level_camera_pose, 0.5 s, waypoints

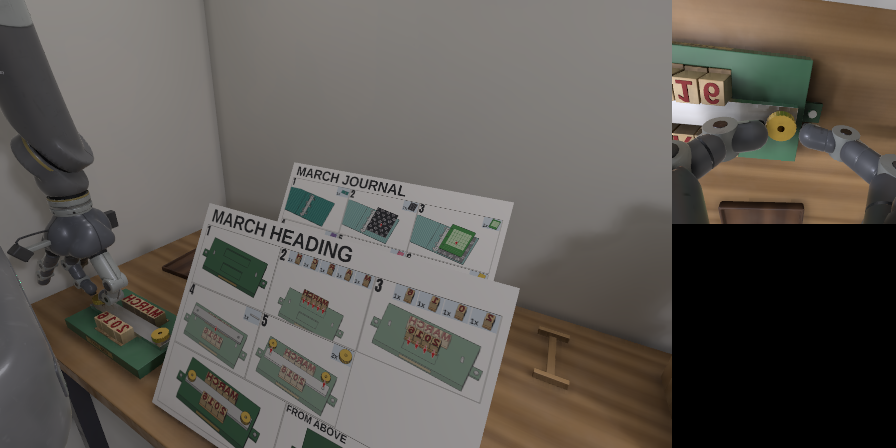R -442 419 573, 0 100 0, -88 0 47, 25, tips 0 -26 158, 30 125 157, 0 23 160, -30 122 159. Base. Camera 1265, 1 42 91, 100 -2 0
R390605393500600500412500547025t500500500i500500500m500500500r500500500 B500500500

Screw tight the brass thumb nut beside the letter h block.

R390605393500600500414500450026r500504496
